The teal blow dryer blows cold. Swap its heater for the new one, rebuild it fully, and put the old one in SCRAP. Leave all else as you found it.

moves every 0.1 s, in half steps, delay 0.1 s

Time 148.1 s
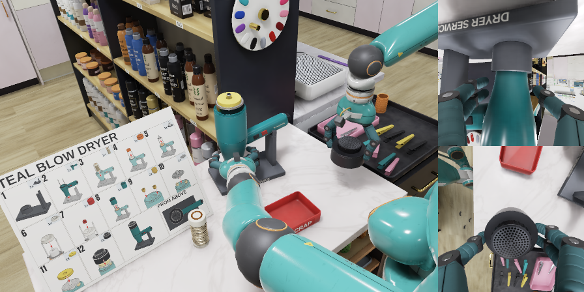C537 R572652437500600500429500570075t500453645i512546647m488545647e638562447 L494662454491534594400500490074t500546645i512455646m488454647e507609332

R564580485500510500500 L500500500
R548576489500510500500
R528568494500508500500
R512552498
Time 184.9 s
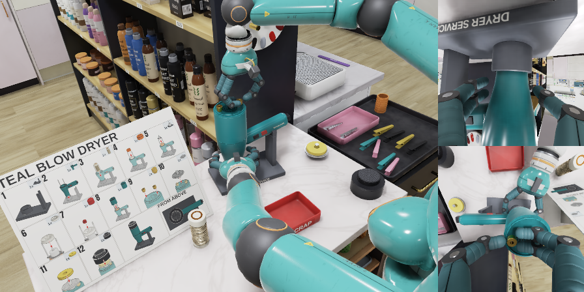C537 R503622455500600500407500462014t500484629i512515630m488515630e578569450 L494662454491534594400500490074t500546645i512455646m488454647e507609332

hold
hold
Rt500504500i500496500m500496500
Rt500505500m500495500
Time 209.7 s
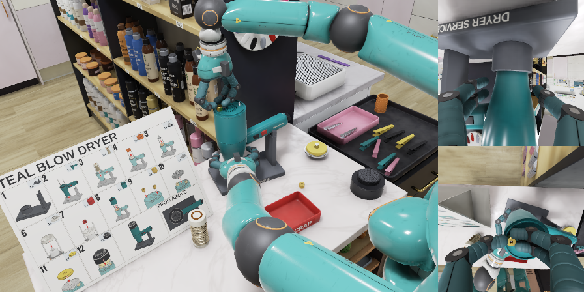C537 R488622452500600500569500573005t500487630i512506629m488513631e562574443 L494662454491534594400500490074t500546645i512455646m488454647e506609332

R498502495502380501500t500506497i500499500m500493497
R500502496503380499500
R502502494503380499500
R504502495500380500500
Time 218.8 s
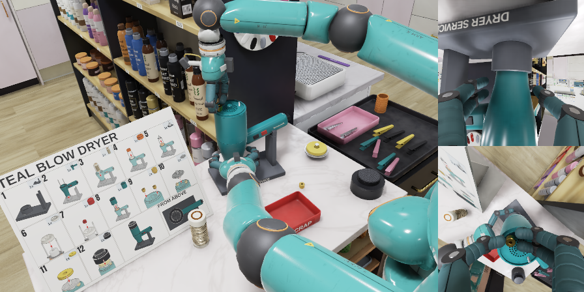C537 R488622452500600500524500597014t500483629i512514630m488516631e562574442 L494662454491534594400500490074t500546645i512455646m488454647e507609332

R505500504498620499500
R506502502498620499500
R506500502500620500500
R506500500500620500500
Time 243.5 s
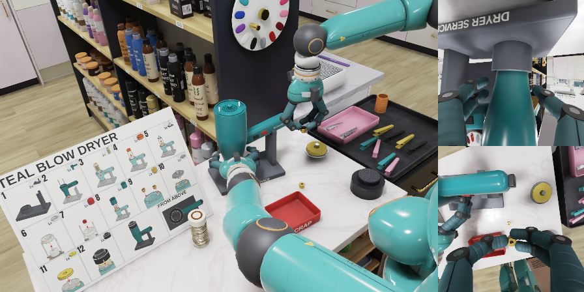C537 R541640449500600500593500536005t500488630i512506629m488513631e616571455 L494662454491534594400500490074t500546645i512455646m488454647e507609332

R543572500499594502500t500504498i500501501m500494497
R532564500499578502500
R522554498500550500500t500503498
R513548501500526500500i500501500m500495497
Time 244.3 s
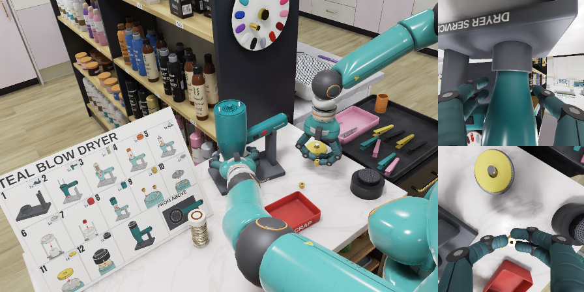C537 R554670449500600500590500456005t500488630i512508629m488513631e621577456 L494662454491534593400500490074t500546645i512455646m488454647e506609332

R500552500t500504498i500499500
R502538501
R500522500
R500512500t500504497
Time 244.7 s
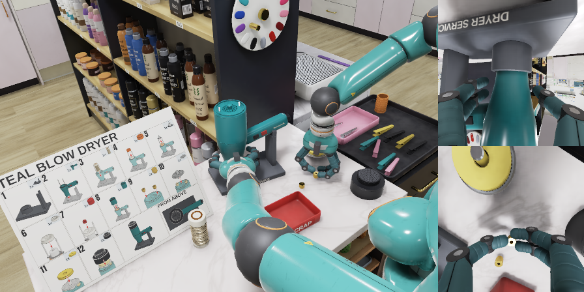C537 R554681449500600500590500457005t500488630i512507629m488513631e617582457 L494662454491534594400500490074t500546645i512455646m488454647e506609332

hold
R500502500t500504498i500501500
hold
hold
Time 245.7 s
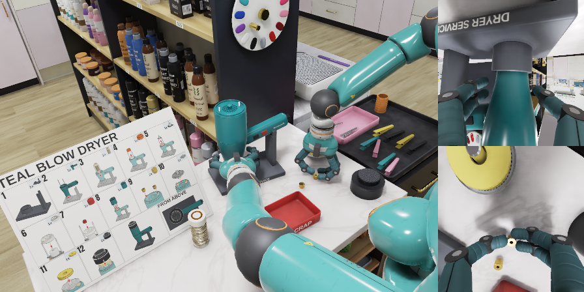C537 R554682449500600500590500457008t500486630i512508629m488514631e617583457 L494662454491534594400500490074t500546645i512455646m488454647e506609332

R500442500t500486500i500518501m500515500
R500420500t500481504i500524507m500521508
R498416499t500481511i500523515m500520514
R496422498498498499500t500474515i500524514m500521512
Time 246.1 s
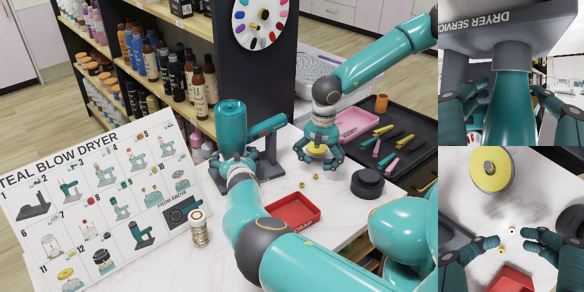C537 R554670449500600500590501456038t500472631i512525632m488529634e621577456 L494662454491534594400500490074t500546645i512455646m488454647e506609332

R494430500501482498500t500479511i500516508m500518507
R491432501501462498500t500486505i500513503
R484422502500440500500
R472408504500424500500
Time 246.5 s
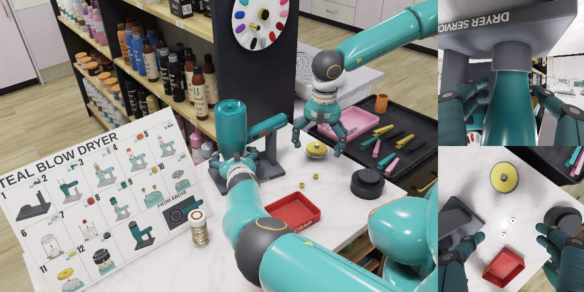C537 R553656449500600501594500465085t500447645i512548646m488551646e624571454 L494662454491534594400500490074t500546645i512455646m488454647e506609332

R460404503501416498500
R448408505501412498500e459490505
R439414505501412498500
R435414506503412499500
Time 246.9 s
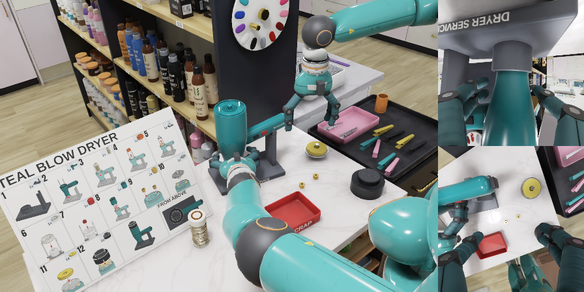C537 R544634450500600500596500529093t500444646i512554647m488555646e619568454 L494662454491534594400500490074t500546645i512455646m488454647e507609332

R430422506500412500500
R423426507500412500500
R413442507502412501500
R404460508502412501500
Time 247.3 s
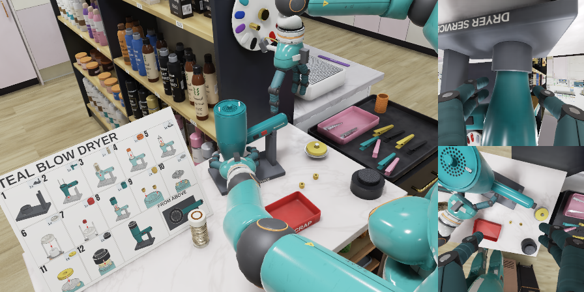C537 R529616451500600499558500582093t500444646i512554647m488555646e603568455 L494662454491534594400500490074t500546645i512455646m488454647e507609332

R399482510503414499500e398502480
R400500511503416499500
R414512510502428501500
R430518506502440501500
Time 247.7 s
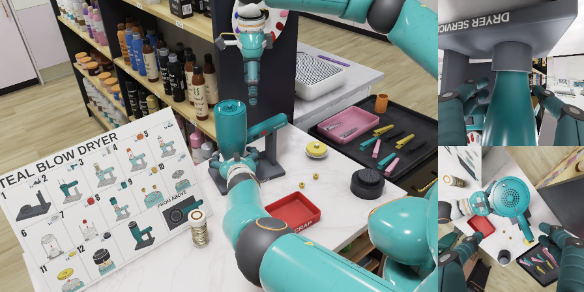C537 R508611453501600499497501600093t500444646i512554647m488555646e581569451 L494662454491534593400500490074t500546645i512455646m488454647e506609332

R452518506502458501500
R470512505502474501500
R486504503501486503500
hold
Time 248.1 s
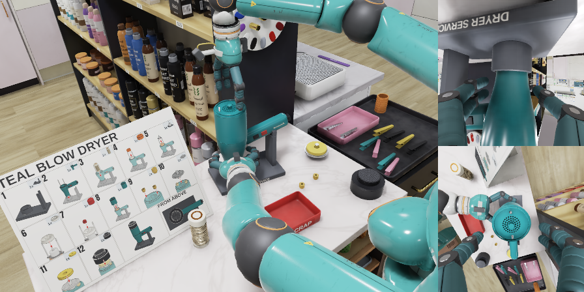C537 R497614454501600500466501594093t500444646i512554647m488555646e569571446 L494662454491534594400500490074t500546645i512455646m488454647e506609332

hold
R500500500
hold
hold
Rt500499500i500502500m500501500
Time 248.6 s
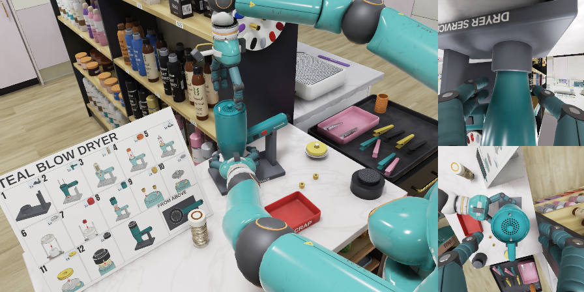C537 R496615454500600500463500593093t500444646i512554647m488555646e569571446 L494662454491534594400500490074t500546645i512455646m488454647e506609332

Rt500494501i500506501m500506501
Rt500487501i500513501m500513501
Rt500484500i500516500m500516500
Rt500488499i500513499m500512499
Rt500493499
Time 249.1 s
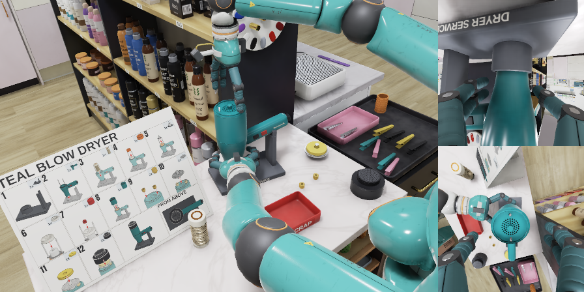C537 R496615454500600500463500593118t500432647i512567647m488567647e569571446 L494662454491534594400500490074t500546645i512455646m488454647e506609332

hold
Rm500501500
hold
R500506500t500509500i500491500m500491500
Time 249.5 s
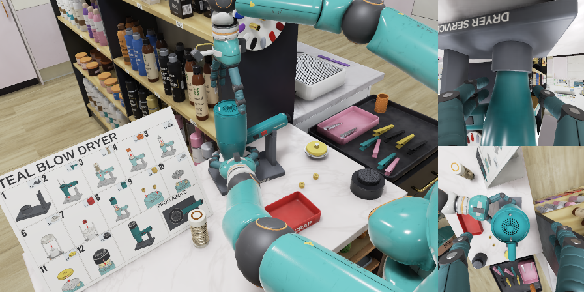C537 R496614454500600500463500593126t500425646i512574646m488574646e569571446 L494662454491534594400500490074t500546645i512455646m488454647e506609332

R501518498t500512500i500488500m500487500
R501532498t500510499i500489500m500489500
R501546498t500508499i500489500m500490500
R500550500500502500500t500507500i500496500m500496500
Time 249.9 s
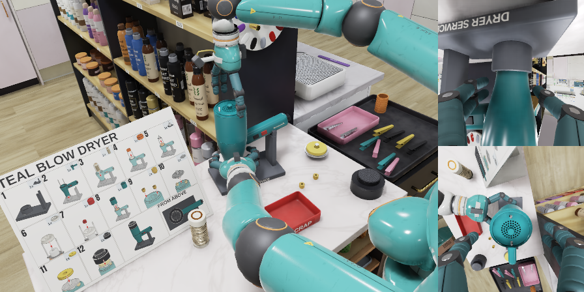C537 R496619454500600500463500593107t500437646i512562647m488561647e570573447 L494662454491534594400500490074t500546645i512455646m488454647e506609332

R500542500t500506500i500496500m500496500
R500526500t500497500
R500514500t500502501i500493500m500493500
R500504500t500502500i500498500m500498500
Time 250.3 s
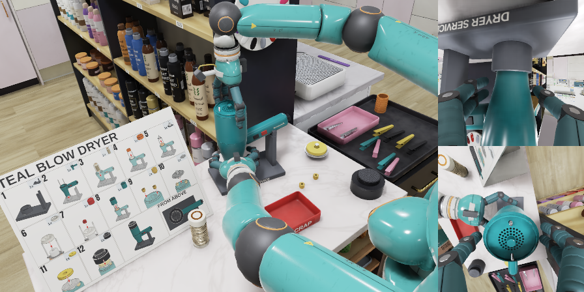C537 R496627454500600500463500593098t500440646i512557647m488556647e570577448 L494662454491534594400500490074t500546645i512455646m488454647e506609332

Rt500505500i500497500m500497500
Rt500511500i500492500m500493500
Rt500506499m500492500
Rt500509499i500489500m500489500
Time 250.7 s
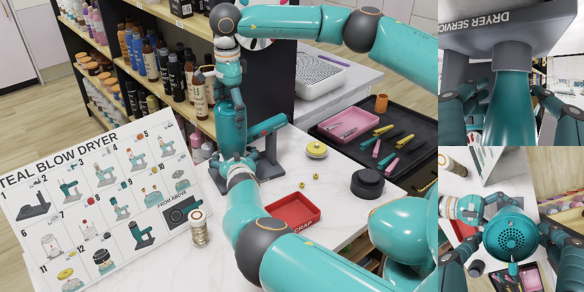C537 R496627454500600500463500593083t500449646i512550647m488550647e570577448 L494662454491534594400500490074t500546645i512455646m488454647e506609332

Rt500507500i500495500m500495500
Rt500499500i500499500m500499500
Rt500505501i500494500m500494500
Rt500513499i500489499m500489499
Rt500516499i500488499m500488499
Rt500519499i500485499m500485499
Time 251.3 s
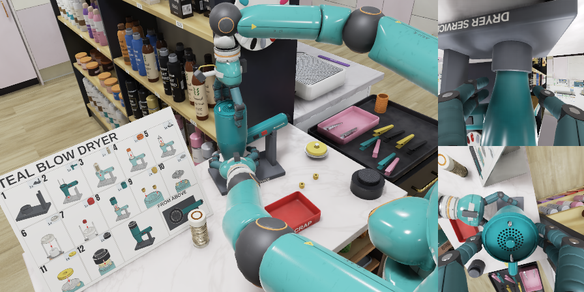C537 R496627454500600500463500593076t500451646i512545647m488545647e571577448 L494662454491534594400500490074t500546645i512455646m488454647e506609332

R500492500t500518499i500484499
R500484500
R500466500
R500448500
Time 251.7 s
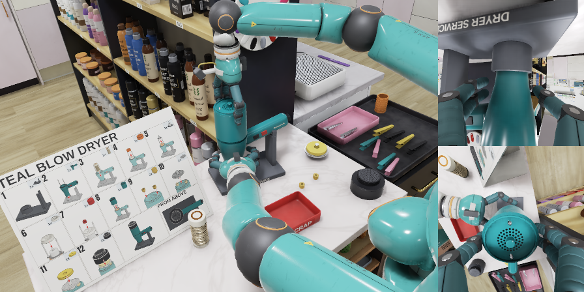C537 R496625454500600500463500593075t500451646i512544647m488544647e570577448 L494662454491534594400500490074t500546645i512455646m488454647e506609332

R501426498
R501410498
R499404497
R499408493
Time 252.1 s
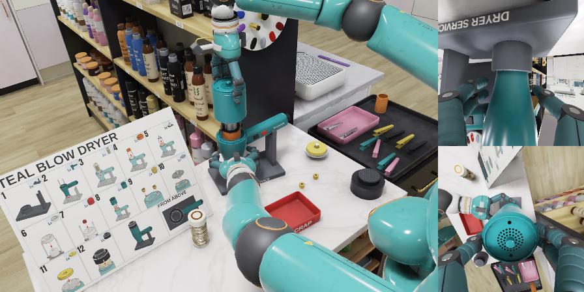C537 R496608454500600500463500593075t500451646i512544647m488544647e569570446 L494662454491534594400500490074t500546645i512455646m488454647e506609332

R485430463e479452472
R463462416e468462467
R453486388e458482465
R453500388e459484464
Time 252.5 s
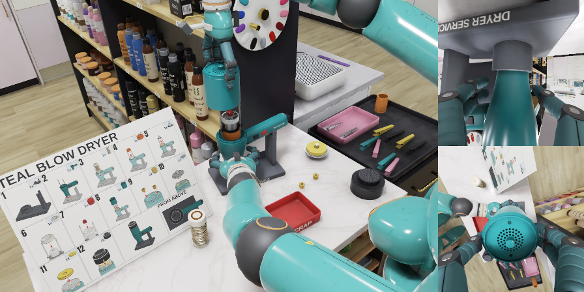C537 R491596442500600500463500593075t500451646i512544647m488544647e564560440 L494662454491534594400500490074t500546645i512455646m488454647e506609332

R457500398e462480461
R460504403e458488459
R459504401
R459502401498498499500
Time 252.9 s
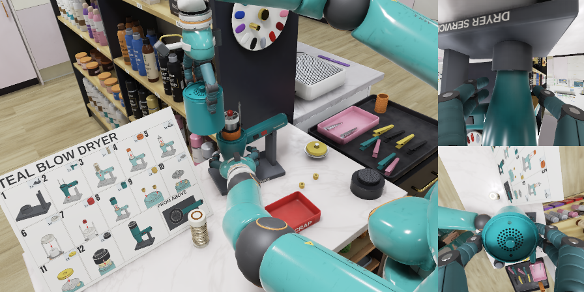C537 R482596419500600501463499593075t500451646i512544647m488544647e555557432 L494662454491534594400500490074t500546645i512455646m488454647e506609332

R458500403
R459502401
R460510403
R461522406
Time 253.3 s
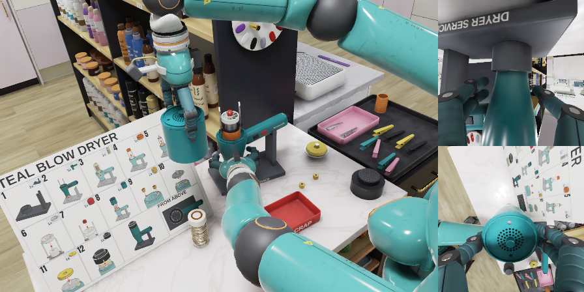C537 R473597398501600500463500593075t500451646i512544647m488544647e544557419 L494662454491534594400500490074t500546645i512455646m488454647e506609332

R465544416
R470568431
R476586447
R484594461
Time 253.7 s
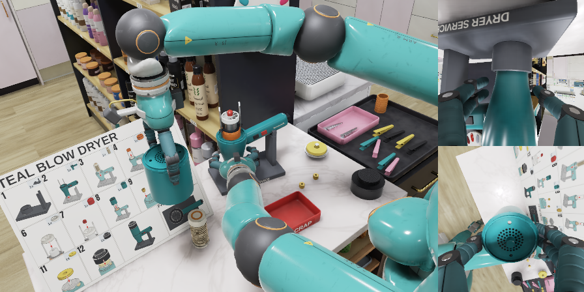C537 R466609381501600501463500593075t500451646i512544647m488544647e536562407 L494662454491534594400500490074t500546645i512455646m488454647e506609332

R487598469
R486600471
R487602469
R487600469
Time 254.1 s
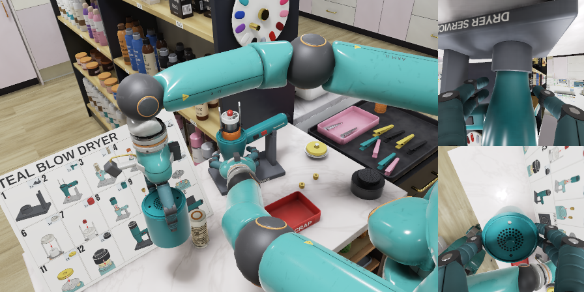C537 R463630374500600500463500593075t500451646i512544647m488544647e532572404 L494662454491534594400500490074t500546645i512455646m488454647e506609332

R488600471
R489600474
R491594479
R493580486
